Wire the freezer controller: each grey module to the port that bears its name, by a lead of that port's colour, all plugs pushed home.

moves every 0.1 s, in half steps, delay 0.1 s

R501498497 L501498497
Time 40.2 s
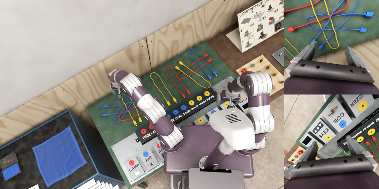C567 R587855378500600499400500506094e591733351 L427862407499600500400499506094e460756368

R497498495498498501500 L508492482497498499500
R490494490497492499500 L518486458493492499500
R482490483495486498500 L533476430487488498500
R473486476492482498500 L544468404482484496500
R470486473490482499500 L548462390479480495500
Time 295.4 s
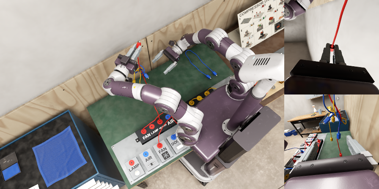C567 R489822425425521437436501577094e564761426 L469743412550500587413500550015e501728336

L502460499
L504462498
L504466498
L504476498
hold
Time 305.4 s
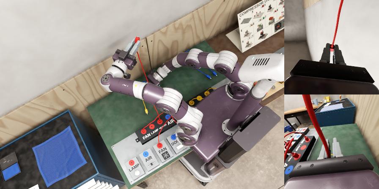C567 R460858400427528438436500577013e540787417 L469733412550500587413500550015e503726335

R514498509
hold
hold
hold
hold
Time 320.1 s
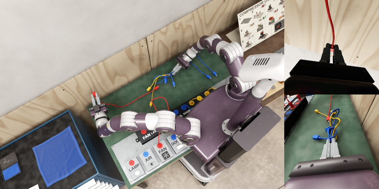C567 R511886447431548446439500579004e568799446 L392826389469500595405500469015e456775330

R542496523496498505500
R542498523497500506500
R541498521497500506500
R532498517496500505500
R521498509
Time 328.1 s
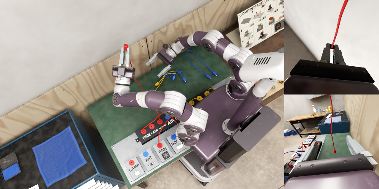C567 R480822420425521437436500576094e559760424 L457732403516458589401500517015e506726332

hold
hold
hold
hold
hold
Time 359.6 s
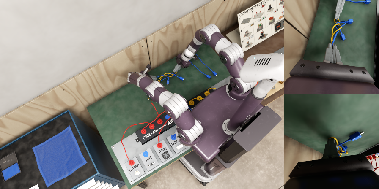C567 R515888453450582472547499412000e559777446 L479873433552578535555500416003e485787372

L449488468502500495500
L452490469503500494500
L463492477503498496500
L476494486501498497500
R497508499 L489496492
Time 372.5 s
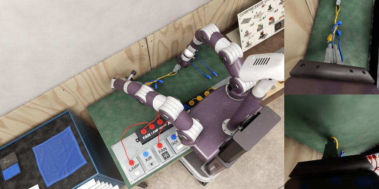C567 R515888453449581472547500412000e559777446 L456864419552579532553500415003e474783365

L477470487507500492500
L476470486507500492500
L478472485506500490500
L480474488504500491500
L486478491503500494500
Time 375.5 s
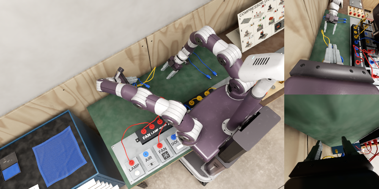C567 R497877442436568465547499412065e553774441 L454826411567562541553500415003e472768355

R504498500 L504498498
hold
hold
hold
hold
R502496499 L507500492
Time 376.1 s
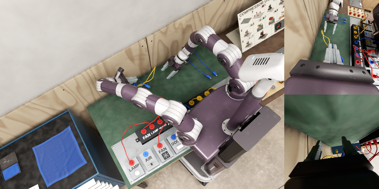C567 R498877442436568465547499412065e553774441 L454826410567562541553500415003e472768355

R499494498 L512504484
R496492497 L516506475
R495490496 L520510469
R494488494 L522512465
R492488493 L521512468500500500500
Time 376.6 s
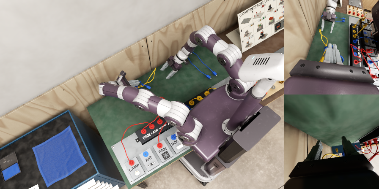C567 R496875441436568465547499412065e553772440 L458829404567562542553500415003e475765351

R484490488500496500500 L517508473
R476490481500494500500 L512504480
R465492473501492502500 L508502489
R460492467501492502500
R459494465500492500500
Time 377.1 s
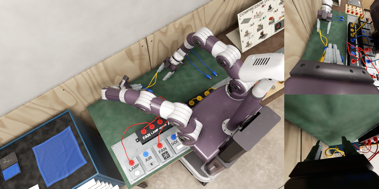C567 R489873436438568462552499415065e548772436 L460831400567562542553500415003e477764349

R462492468500492500500 L502498499
R471494475500492500500
R482496483
hold
hold
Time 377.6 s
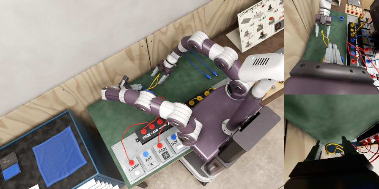C567 R482872430440568459556499417065e544772433 L460831400567562542553500415003e477764349

hold
R502498499498500501496
hold
R502498499500500500496
hold
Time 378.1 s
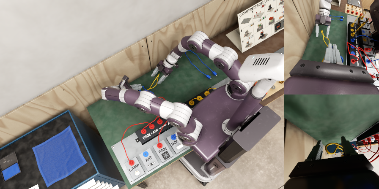C567 R482872430440568458556499417056e543773433 L460831400567562542553500415003e477764349

R504498498501500502496
hold
R503498501500500500496
hold
R502498499500500500496
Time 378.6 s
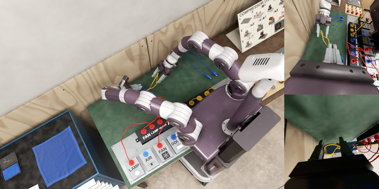C567 R482872430440568458556499417049e544773432 L460831400567562542553500415003e476764349

hold
R504498498500500500496
hold
R503498501500500500496
hold
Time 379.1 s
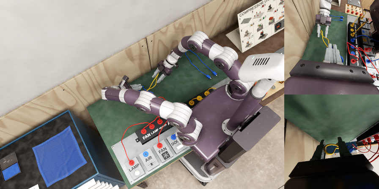C567 R482872430440568458556499417037e544773433 L460831400567562542553500415003e476764349

R502498499500500500496
hold
R502498499500500500496
hold
R502498499501500502496
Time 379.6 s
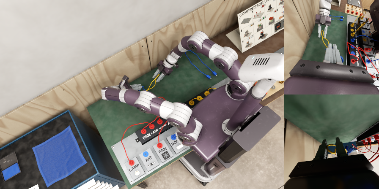C567 R482872430440568458556499417029e543773432 L460831400567562542553500415003e476764349

hold
R504498498500500500496
hold
R503498501500500500496
hold
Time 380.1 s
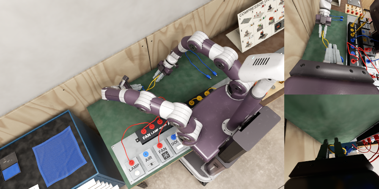C567 R482872430440568458556499417017e544773432 L460831400567562542553500415003e476764349

R502498499500500500496
hold
R504498498500500500497
hold
R503498501500500500497
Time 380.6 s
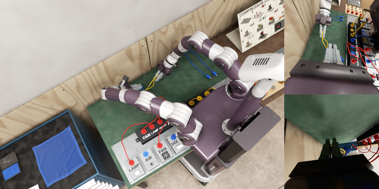C567 R482872430440568458556499417010e543772432 L460831400567562542553500415003e476764349

hold
hold
hold
hold
hold
R511502503 L498500501
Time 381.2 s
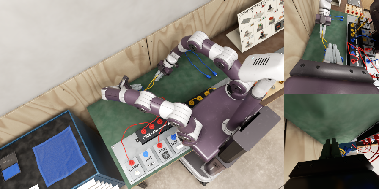C567 R482872430440568458556499417008e543773432 L460831400567562542553500415003e476764349

R518506508 L493504504502500499500
R528510514 L489510508
R533512519 L485512510502500499500
R538514520 L483514511
R538514520 L482512512502500499500
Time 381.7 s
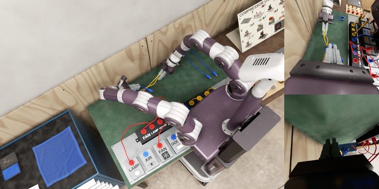C567 R488875434440568458556499417008e547774436 L456834402568560542553500415003e472769351

R538514520 L482514512
R538514520 L482514512502498499500
R538514520 L482514512
R535512518 L482512509502500499500
R527508513 L488508507
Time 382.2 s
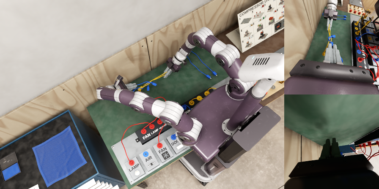C567 R497879439440568458556499417008e551776441 L451838405568559543553500415003e468774353

R518506508 L493502504
R512502505 L497498499
hold
hold
L499496498
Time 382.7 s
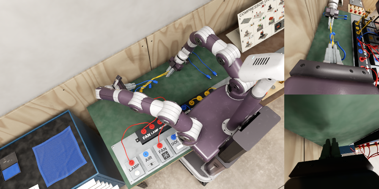C567 R500880441440568458556499417008e553777443 L450839406569559543553500415003e467777354

hold
hold
hold
hold
L497492495
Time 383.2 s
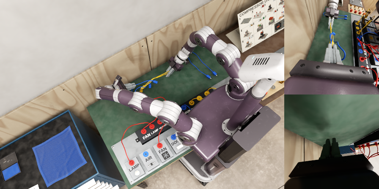C567 R500880441440568458556499417008e553777443 L450839407569559543553500415003e466777354

L493490492
L488488491
L484486488
L484486488
L484486488
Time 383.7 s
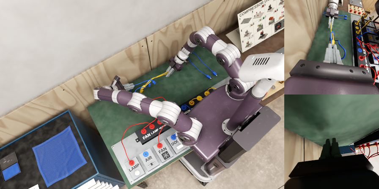C567 R500880441440568458556499417008e553777443 L447838405569559543553500415003e465778353

L487486489
L491488491
L494492494
R504500500
hold
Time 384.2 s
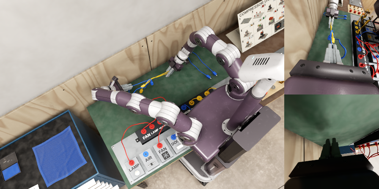C567 R500880441440568458556499417008e553777443 L445836404569559543553500415003e464778353

hold
hold
hold
hold
hold
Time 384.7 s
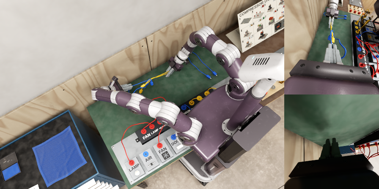C567 R500880441440568458556499417008e553777443 L445836404569559543553500415003e464778353

hold
hold
hold
hold
R508500502 L498492496500500500500
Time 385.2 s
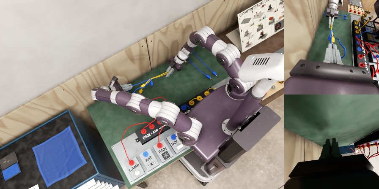C567 R500880441440568458556499417008e553777443 L445836404569559543553500415003e464778353

R514500504 L498490496501500497500
R520500507 L497488495503500496500
R525502512 L496488493504500495500
R525502514 L496486493504498495500
R525502512 L497486495505498493500
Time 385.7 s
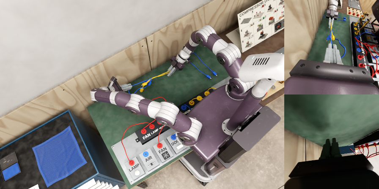C567 R503880443440568458556499417008e556777445 L445835404571555544553500415003e463779352

R525502512 L497486495505500493500
R522500511 L497488495503500494500
R516500509 L498490496503500496500
R512500505
R508500502 L501494497502500499500
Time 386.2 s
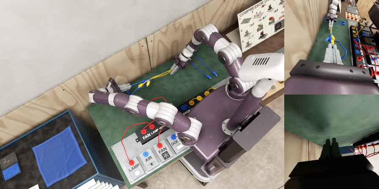C567 R508881446440568458556499417008e558778447 L444833403573550546553500415003e461781352

hold
hold
R504498498 L501496497
hold
hold
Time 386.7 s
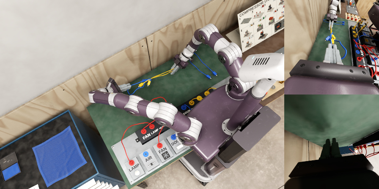C567 R508881446440568458556499417008e559778447 L444833403573550546553500415003e461781352

hold
R506498503
R512498505
R518500508
R522500511
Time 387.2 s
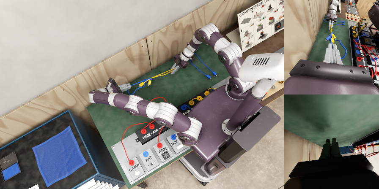C567 R509881446440568458556499417008e559777447 L444833403574550546553500415003e461781352

R525500512
R525500512
R521500509
R515500508
R512500505
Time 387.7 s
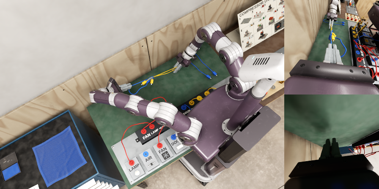C567 R513881448440568458556499417008e562777449 L445833404574549546553500415003e461781352

hold
hold
hold
hold
R508500502
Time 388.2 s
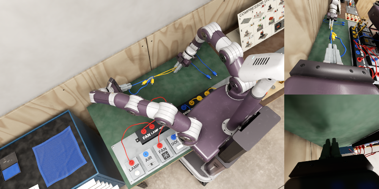C567 R513881449440568458556499417008e562777449 L445833404574549546553500415003e461781352

hold
R502492499 L498496492497500504500
R495482496 L507500492497500506500
R485472490 L516506491495500507500
R478462485 L525514491495500507500
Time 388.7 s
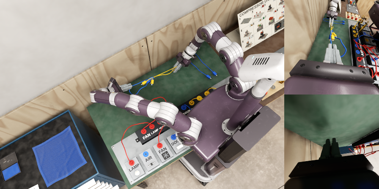C567 R512879448440568458556499417008e562776449 L446834403573552545553500415003e462780352

R473456483 L527518492496500509500
R473458483 L527516495496500509500
R479468486 L523512497495500507500
R487478489 L517508498496500505500
R495486496
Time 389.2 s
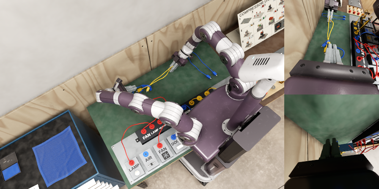C567 R506870444440568458556499417008e559768443 L452838402569558543553500415003e467775351

R499494498
L502498499
hold
hold
hold
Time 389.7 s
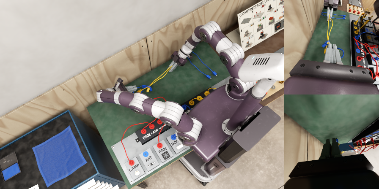C567 R505869444440568458556499417008e559767443 L452839402569559543553500415003e468774351

hold
R502498499500500500522
hold
hold
hold
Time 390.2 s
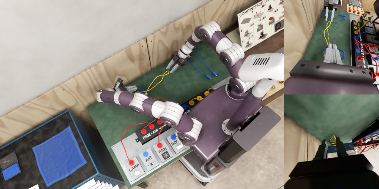C567 R505869444440568458556499417030e559767443 L452839402569559543553500415003e468774351

R504496500
R511488503
R516476509 L504498500
R522462511503500496500 L508498502502500499500
R524454510506500490500 L514496509503500496500
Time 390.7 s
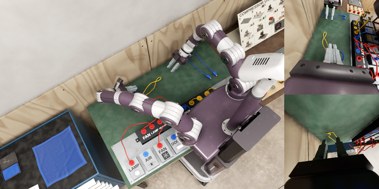C567 R508864446441569459556499417030e561763442 L452839402569558543553500415003e468774351

R519452501512500480500 L522496515505500493500
R510456493515498474500 L528498522508500489500
R506466490514498476500 L524500519508500489500
R503478494509500484500 L517500514505500493500
R503488496504500491500 L511498508503500496500
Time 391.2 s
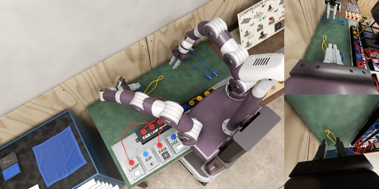C567 R511855445454583467556498417030e562750433 L457839407573551546553500415003e469776354

hold
hold
R502498499500500500500
hold
hold
